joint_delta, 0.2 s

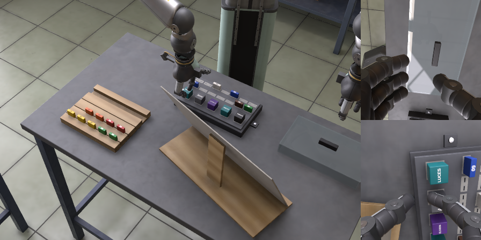R joints 87 41 -113 105 -67 -2 1, 455 -207 957, -9 4 -99, -88 46 10, 15, tips 0 -17 145, 23 102 129, 0 15 147, -23 102 130. L joints 105 33 -124 82 -70 17 -69, 587 278 1056, -6 3 -100, 89 -45 -7, 29, tips 0 24 145, 23 -23 147, 0 -23 147, -23 -23 147. Torso joints 890. Base. Camera 1553 -99 2075, -65 -8 -76, -11 99 -1

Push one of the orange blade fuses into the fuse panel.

R507563490490501508429501t500500500i500501499m500500500r500501499 L500500500500500500500501t500500500i500500500m500500500r500500500 B500500500
